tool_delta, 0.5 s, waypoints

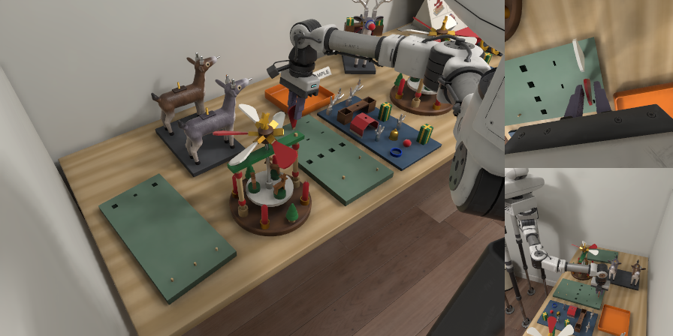R 96 606 892, -11 99 -10, -57 2 82, 20. Base. Camera 679, -3 67 74, 100 4 0

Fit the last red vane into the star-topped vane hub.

R500500500501500500480 B500500500
